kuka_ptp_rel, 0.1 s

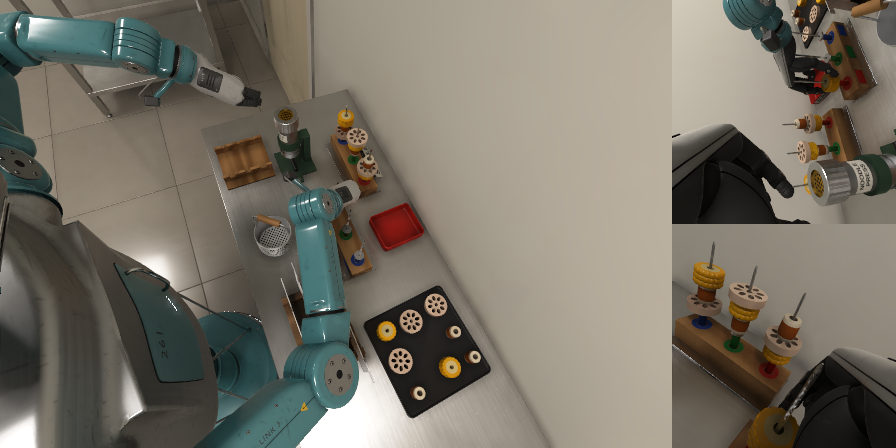R joints 64 -1 -69 75 23 -72 78, 559 109 96, 1 31 -95, 100 -5 0, 23, tips 14 20 124, 15 73 125, 6 44 65. L joints 31 90 -19 131 68 -45 -24, 474 349 272, 58 32 -74, -50 87 -1, 14, tips 15 -26 125, 16 -67 126, 6 -44 74. Torso joints 323. Base. Camera 317 -204 822, 26 32 -91, 84 -53 5

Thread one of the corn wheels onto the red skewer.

R: PTP_REL {A1 0.03, A2 0.01, A3 0.04, A4 0.07, A5 0.03, A6 -0.08, A7 -0.02}
R: GRIP(21.7)
R: SET_thumb({thumb_x 0.0, thumb_y -2.6, thumb_z 0.0})
R: SET_index({index_x -0.5, index_y 3.1, index_z 0.1})
L: GRIP(14.4)
